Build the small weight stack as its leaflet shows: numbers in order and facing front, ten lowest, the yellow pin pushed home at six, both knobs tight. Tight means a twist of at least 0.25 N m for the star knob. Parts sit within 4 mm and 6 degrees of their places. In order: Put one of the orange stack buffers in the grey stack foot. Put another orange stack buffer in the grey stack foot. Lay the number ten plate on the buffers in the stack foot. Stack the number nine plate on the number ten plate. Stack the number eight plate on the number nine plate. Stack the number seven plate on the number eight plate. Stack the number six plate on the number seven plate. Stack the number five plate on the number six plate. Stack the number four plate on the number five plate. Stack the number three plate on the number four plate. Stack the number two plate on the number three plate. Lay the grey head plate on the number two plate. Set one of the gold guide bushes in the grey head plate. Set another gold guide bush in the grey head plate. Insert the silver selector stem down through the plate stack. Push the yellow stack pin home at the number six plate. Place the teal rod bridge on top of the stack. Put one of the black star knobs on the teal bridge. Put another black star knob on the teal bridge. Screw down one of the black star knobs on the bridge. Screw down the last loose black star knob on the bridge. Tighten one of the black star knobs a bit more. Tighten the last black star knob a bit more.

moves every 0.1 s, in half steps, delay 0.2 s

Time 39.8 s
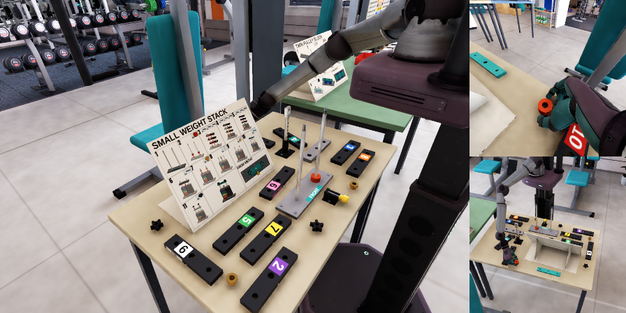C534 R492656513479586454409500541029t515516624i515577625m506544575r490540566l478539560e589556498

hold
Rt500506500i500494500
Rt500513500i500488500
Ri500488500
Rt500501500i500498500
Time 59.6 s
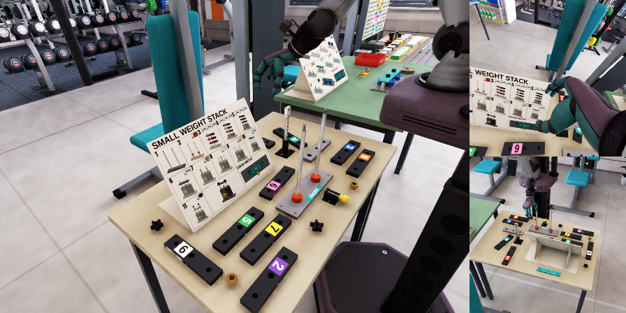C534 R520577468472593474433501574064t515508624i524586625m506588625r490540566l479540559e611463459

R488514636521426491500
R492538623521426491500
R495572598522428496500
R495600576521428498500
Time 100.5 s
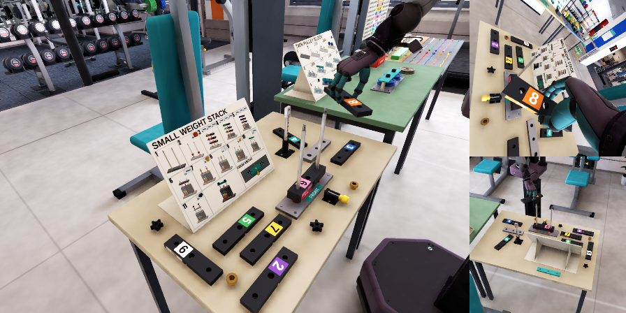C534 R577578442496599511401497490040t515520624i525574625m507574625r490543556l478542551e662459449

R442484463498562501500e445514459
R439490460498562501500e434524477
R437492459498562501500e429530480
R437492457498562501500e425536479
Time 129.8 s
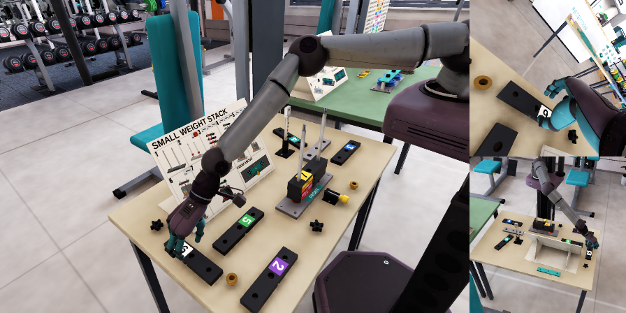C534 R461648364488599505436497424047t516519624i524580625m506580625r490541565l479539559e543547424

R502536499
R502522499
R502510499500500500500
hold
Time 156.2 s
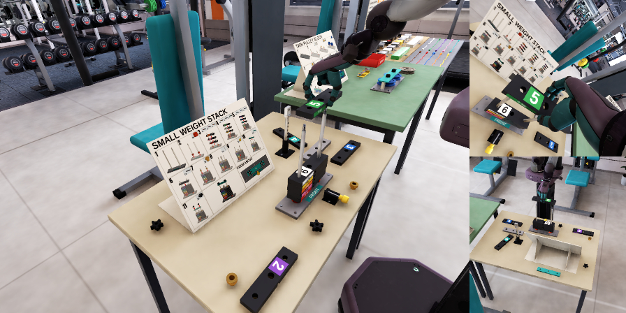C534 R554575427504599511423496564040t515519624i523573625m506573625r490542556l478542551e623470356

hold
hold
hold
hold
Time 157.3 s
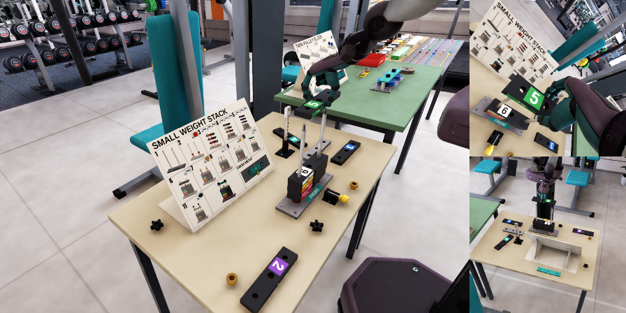C534 R554575427504599511423496564040t515519624i523573625m506573625r490542556l478542551e622469357

R499526502
R499526502
R502526501
R502526501
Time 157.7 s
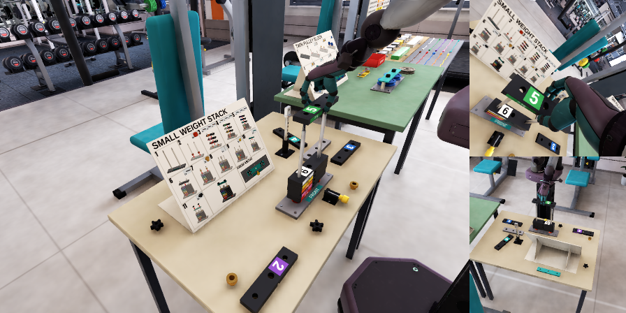C534 R553580428504599511423496564040t515519624i524573626m507573625r490543556l478542551e618470360

R504526499
R504526501
R504526501
R504528501
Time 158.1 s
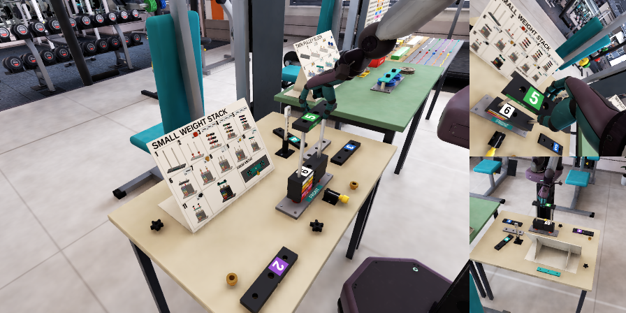C534 R553586428504599511423496564040t515519624i525573626m507573625r490543556l478542551e615470364

R502542499
R504560499
R502582501
R504598501
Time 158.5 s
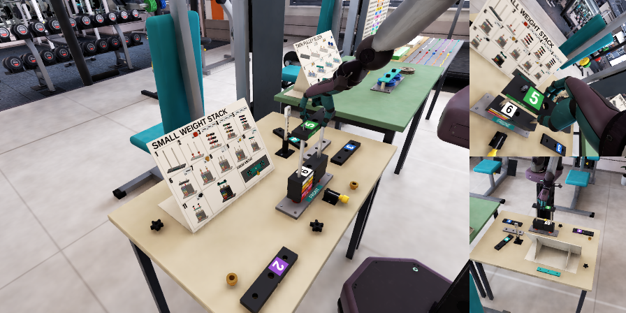C534 R553594428504599511423496564040t515519624i525573626m507573625r490543556l478542551e609471370

R502606501
R504608499
R502602499
R504590499
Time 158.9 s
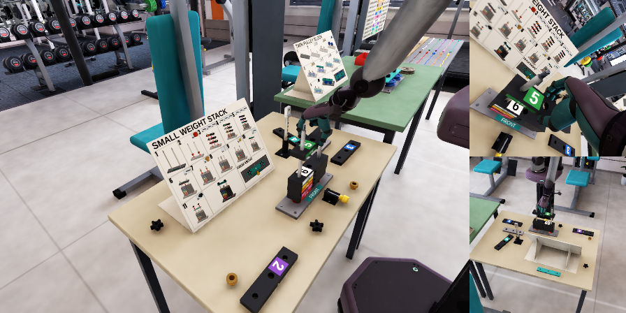C534 R553612428505599511423496564040t516519625i525573626m507573625r490543556l478542551e594480380

R502568499
R504546499
R502526499
R504512499
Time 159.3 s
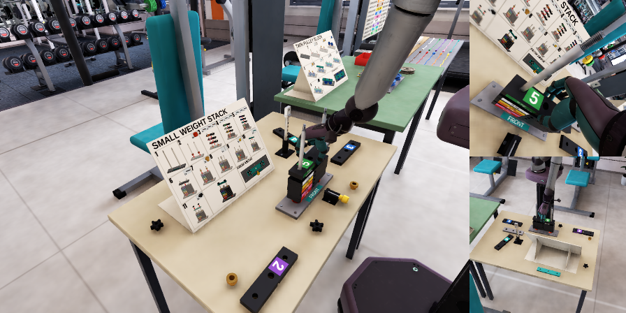C534 R553626428504599511423496564040t516519625i525573626m507573625r490543556l478542551e584491385

hold
R502500501t503533490i498484496m499484494
Rt501512498i499495499m499494498
Rt500499500i500501500m500501500
Rt500497500i500503500m500503500
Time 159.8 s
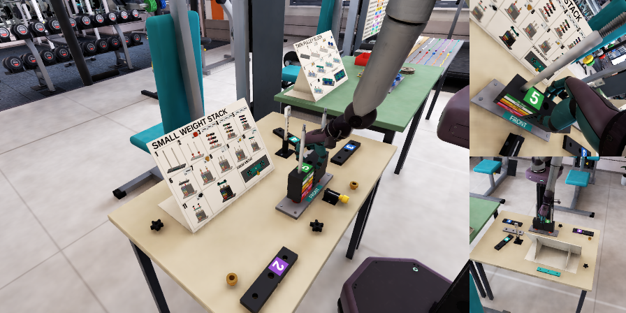C534 R553629428504599511423496564040t516519624i525573626m507573625r490543556l478542551e582493386

Rt500496500i500505500m500505500
R504500499t500491500i500510500m500511500r500499502l500499501
Rt500493500i500506500m500506500r500498506l501497503
Rt500497500r500499504l501498505
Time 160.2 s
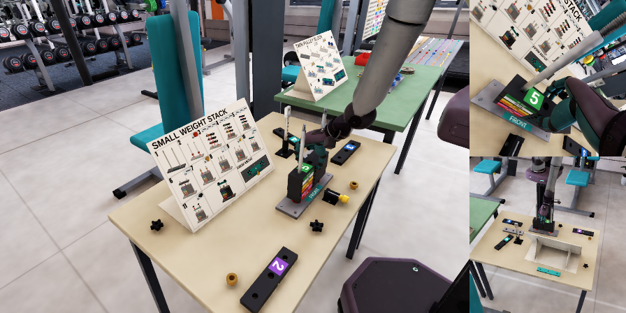C534 R553629428504599511423496564048t515514625i524578626m506578626r490543556l478542551e582493386

Rt500502500i499499500m500499500r500499503l501499503
Rr500500502l500500502
Rl500500502
Rr500500502
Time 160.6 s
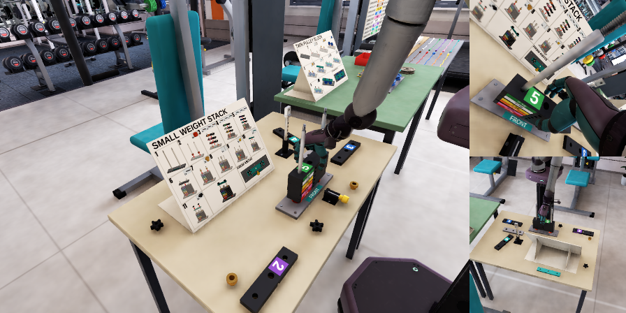C534 R553629428504599511423496564056t515511625i524582626m506582626r490541562l478539556e582493386

Rr500500502
Rr500500502l501500502
Rr500500502
hold
Rr500499501l500500501
R500496500
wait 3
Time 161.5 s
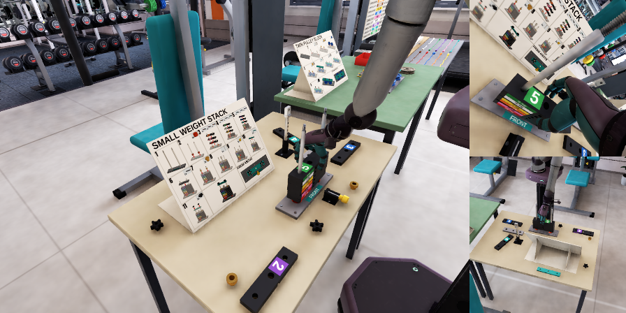C534 R553629428504599511423496564056t515511625i523582626m506582626r490540566l479539559e582493386

R502490499
R504478499
R504454499
R504428501t500497500i500503500m500503500
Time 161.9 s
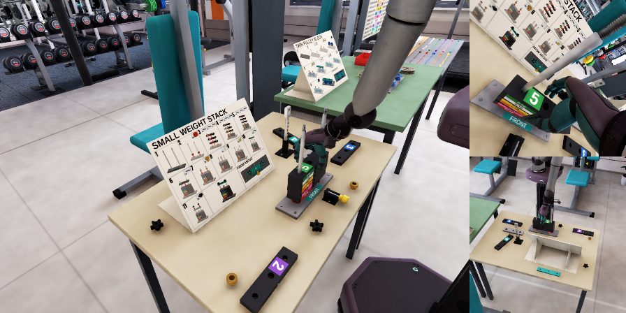C534 R553627428504599511423496564056t515511625i523582626m506582626r490540566l479539560e583492385

R502396501
R502370501
R502350499
R504342501
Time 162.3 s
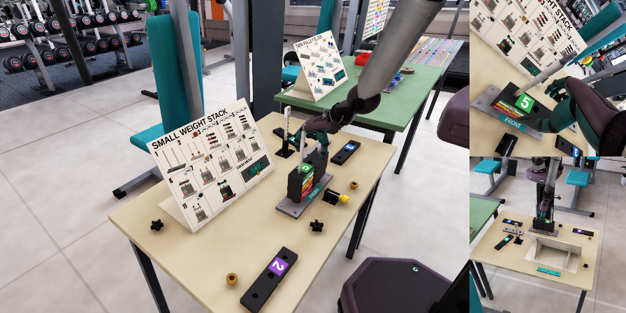C534 R552612428504599511423496564061t515509625i523584626m506585626r490540566l479539560e594480381

R504346509500498500500
R504360524498494499500
R504392553498486499500
R504424580500480500500
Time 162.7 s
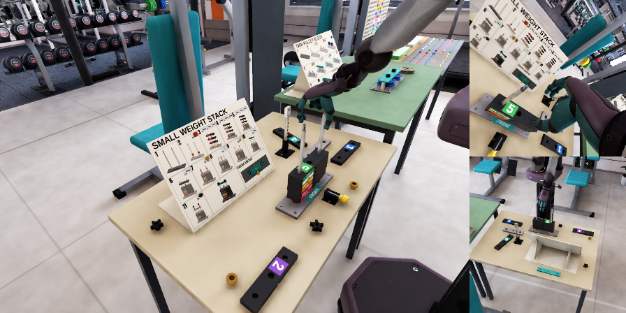C534 R553586429504599511423496563061t515509625i523585626m506585626r490540566l479539560e614468368

R503458590500478500500
R503478584502480501500
R501490571502482501500
R503494563502482501500
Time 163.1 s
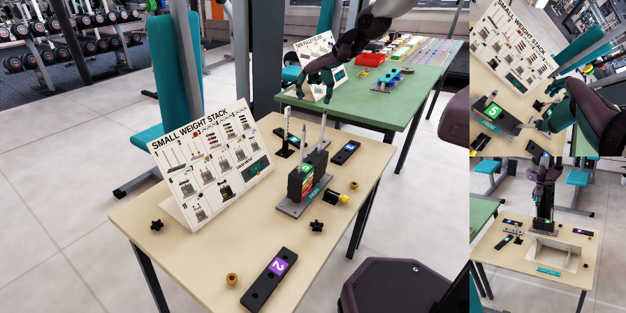C534 R553577441503599510417497555061t515509625i523585626m506585626r490540566l479539560e620461382

R503496563500484500500
R504496566499484502500
R504496568499484502500
R503496570499482502500
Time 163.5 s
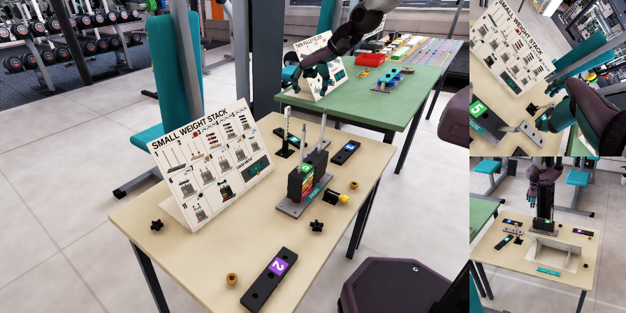C534 R553577453503599511411497545061t515509625i523585626m506585626r490540566l479539560e624458406

R504496572499482502500
R505498576499482502500
R506496597499476502500e538526607
R505498622500470500500e539538617
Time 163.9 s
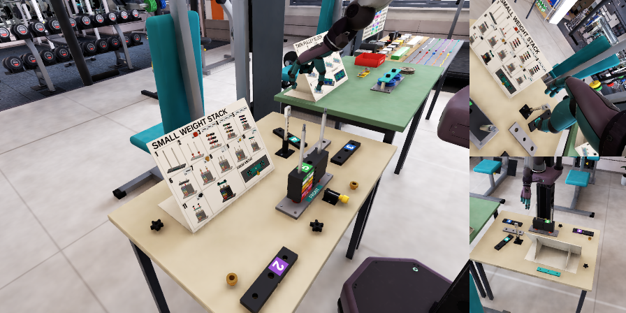C534 R553576466501599512406497535061t515509625i523585626m506585626r490540566l479539560e630460424

R504508638499462502500e538556629
R506524641501460502500e534572635
R507552627501458502500e528590635
R505582605501458502500e520606633
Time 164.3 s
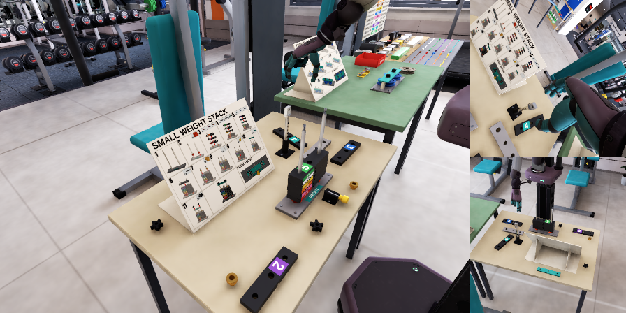C534 R553578487499599512401497516061t515509625i523585626m506585626r490540566l479539560e636468444

R506614583500458500500e513624629
R504636566500458500500e506638618
R504650557502458501500e498648603
R504656553501458502500
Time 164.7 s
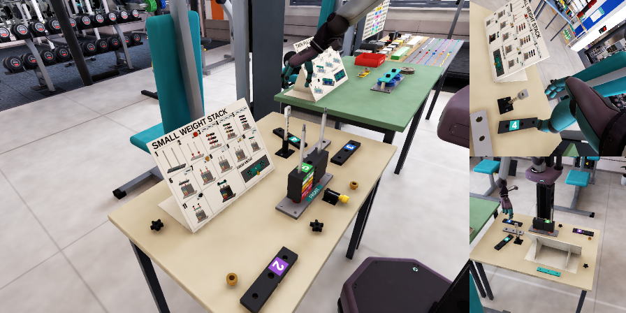C534 R553595503496599511400497491061t515509625i523585626m506585626r490540566l479539560e638487466

R504656553501458502500
R504656551501460502500
R503644547502462501500
R502630542502466501500
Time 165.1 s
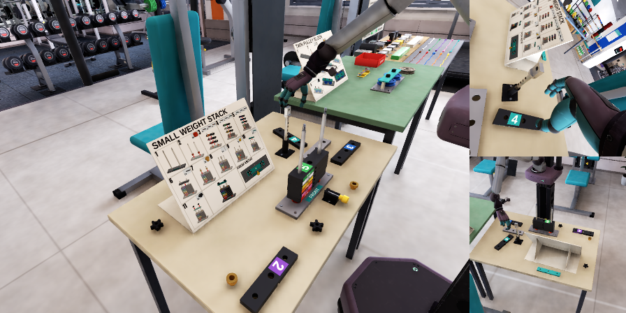C534 R553618512493599510405496469061t515509625i523585626m506585626r490540566l479539560e637507477

R501600532500472500500
R502572521500480500500
R503540511
hold
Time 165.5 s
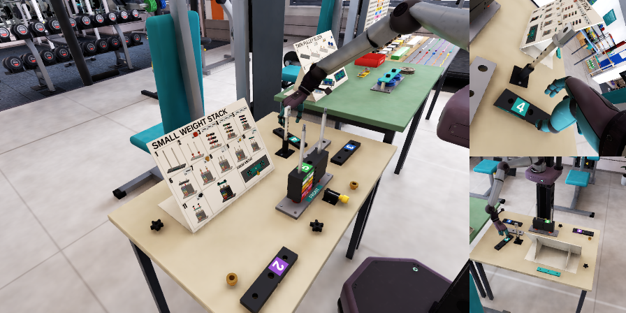C534 R553640519491599508413496450061t515509625i523585626m506585626r490540566l479539560e631537481

hold
hold
R500498500
hold
hold
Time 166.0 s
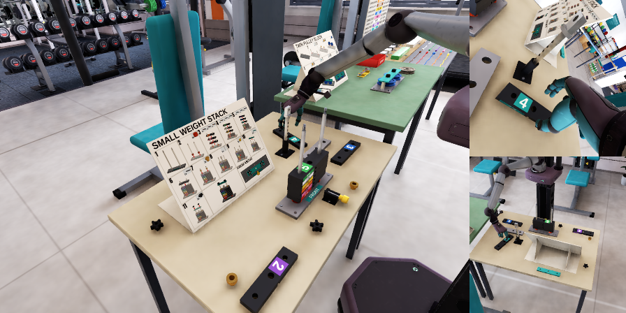C534 R554643520491599508414496449061t515509625i523585626m506585626r490540566l479539560e630540481

hold
hold
hold
R501498498
R499498498
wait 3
R503506497t500503500i500497500m500497500
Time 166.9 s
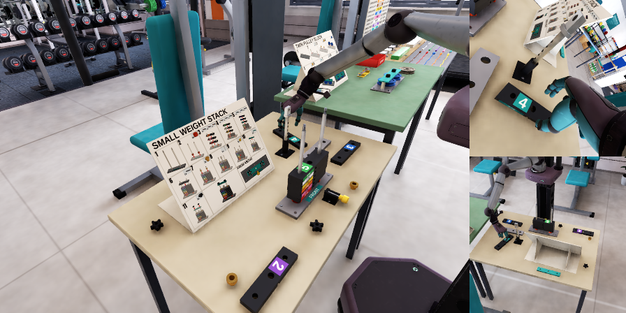C534 R553643520491599508414496449061t515509625i523585626m506585626r490540566l479539560e629541481

R503514497t500505500i500499500
R503530497t500516498i500493499m500492498r500501498l500500498
R501540498t500505499i500497499m500497499r500501500l501500500
R501548496t500497500i500499500m500501500r500500501
R501548496i500503500m500503501l500500501
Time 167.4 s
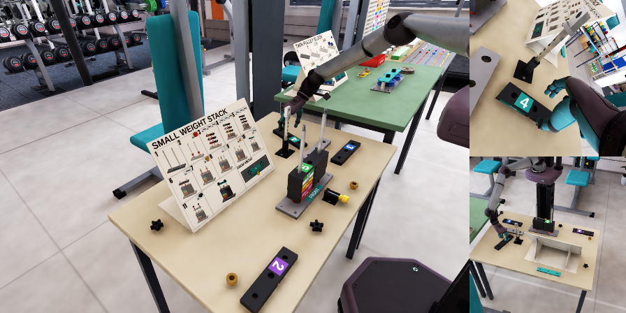C534 R553646520491599508414496449047t515518624i523580625m506580625r490540565l478539559e629544481

R502542499502500501500
R502534499i500501500
R502522499
R501514498
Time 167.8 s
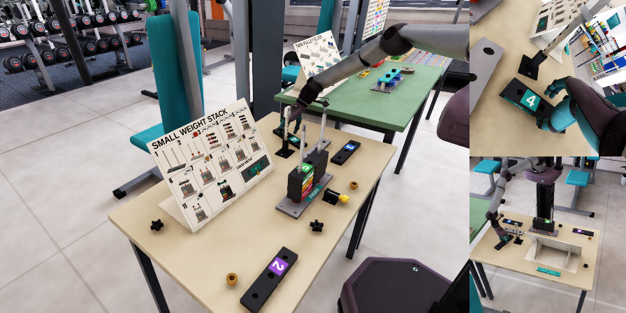C534 R553654519491599508414496449055t515512624i523582625m506582625r490540566l478539560e627552479

hold
hold
R502500499
Rt500505500i500495500m500495500
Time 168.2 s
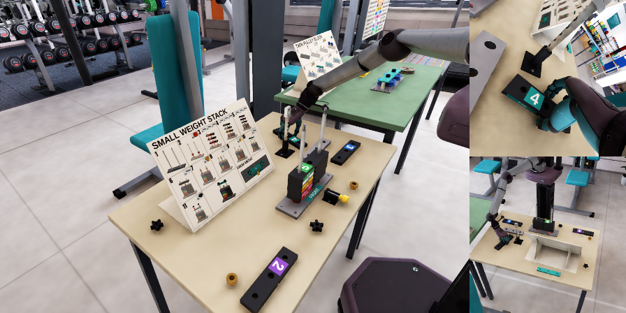C534 R553656520491599509414496449055t515511624i523582625m506582625r490540566l478539560e627554479

hold
Rt500505500i500495500m500495500
Rt500505500i500495500m500495500
Ri500495500m500495500
